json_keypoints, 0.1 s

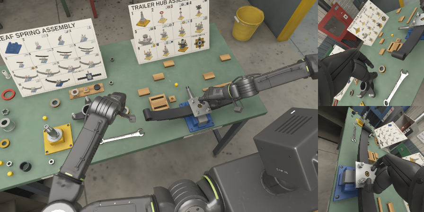R 428 -52 130, 4 6 -100, 54 84 7, 14, tips 14 21 90, 14 58 92, 5 37 62, -9 34 56, -18 33 50. L 453 308 233, 1 0 -100, -91 42 -1, 6, tips 12 -26 104, 13 -52 105, 5 -36 63, -8 -34 56, -18 -33 50. Base. Camera 38 318 988, 45 -17 -88, -30 -95 3
{"right": {"points": [423.7, -59.4, 249.7, 419.1, -65.8, 128.8, 437.3, -37.7, 131.3], "thumb": [13.8, 21.1, 90.2], "index": [14.3, 57.9, 91.9], "middle": [5.3, 36.6, 62.1], "ring": [-8.5, 33.6, 55.6], "little": [-18.1, 33.0, 49.9]}, "left": {"points": [451.9, 307.8, 353.0, 441.0, 313.1, 232.9, 464.2, 302.4, 233.1], "thumb": [12.4, -26.0, 104.2], "index": [12.9, -51.9, 105.0], "middle": [5.4, -36.4, 62.5], "ring": [-8.1, -33.7, 55.7], "little": [-17.7, -32.9, 49.8]}, "base": [0.0, 0.0, 0.000]}

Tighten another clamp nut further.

{"right": {"points": [419.9, -65.5, 241.2, 416.3, -72.8, 120.3, 429.0, -41.8, 122.7], "thumb": [13.6, 21.3, 90.2], "index": [14.3, 57.8, 91.9], "middle": [5.3, 36.6, 62.2], "ring": [-8.6, 34.0, 55.1], "little": [-17.7, 33.0, 49.8]}, "left": {"points": [452.0, 307.9, 352.8, 441.1, 313.4, 232.8, 464.3, 302.7, 232.9], "thumb": [12.0, -26.2, 104.6], "index": [12.5, -52.5, 105.1], "middle": [5.3, -36.2, 61.8], "ring": [-8.2, -33.6, 54.9], "little": [-17.3, -32.9, 49.8]}, "base": [-0.2, -0.2, 0.000]}
